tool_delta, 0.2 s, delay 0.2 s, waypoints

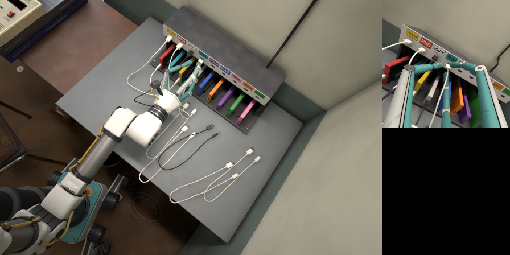R 69 694 445, 53 7 84, 85 0 -53, 24, tips 0 -19 199, 16 9 199, -16 9 200. Base. Camera 841, 8 95 31, 100 -8 0

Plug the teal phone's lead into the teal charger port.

R498507499499500501479t500510498i488493496m512493497 B500499500
